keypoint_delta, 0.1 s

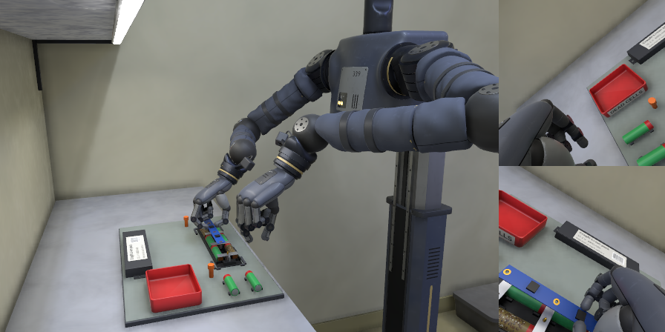R -104 419 1044, 6 98 -17, -95 0 -30, 6, tips 18 32 106, 18 61 108, 6 44 66, -10 42 59, -22 41 53. L 11 323 773, 0 100 0, 95 0 31, 7, tips 15 -31 124, 16 -62 125, 6 -43 74, -10 -40 66, -21 -39 60. Base. Camera 477, 0 23 97, 100 1 0

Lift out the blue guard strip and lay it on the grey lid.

R460500488492500500501500503t500502498i500496498m500500500r500500501l500500501 L499500500501500499501501500t500500500i500500500m500500500r500500500l500500500 B500500500
